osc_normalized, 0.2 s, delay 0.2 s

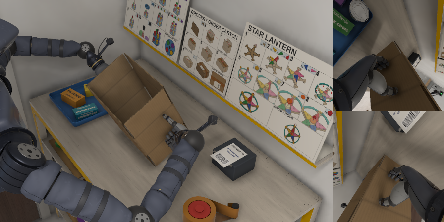R 594 -54 1017, -11 99 -1, 38 3 -92, 76, tips 16 2 124, 21 92 125, 4 94 126, -13 92 122, -27 90 109. L 548 238 1013, 13 -99 -1, -38 -6 92, 75, tips 15 -3 124, 21 -92 126, 4 -93 125, -12 -92 122, -28 -94 107. Base. Camera 28 -1054 1993, 38 69 -62, 88 -48 0

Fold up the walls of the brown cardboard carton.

[0.012, 0.051, -0.103, -0.020, 0.205, 0.004, -0.53, 0.000, 0.000, 0.000, 0.000, 0.000, 0.000, 0.000, 0.000, 0.000, 0.000, 0.000, 0.000, 0.000, 0.000, 0.000, 0.003, 0.054, -0.092, -0.029, 0.218, 0.009, -0.54, 0.000, 0.000, 0.000, 0.000, 0.000, 0.000, 0.001, 0.007, 0.002, 0.000, 0.000, 0.000, 0.000, 0.000, 0.000, 0.000, 0.000, 0.000]
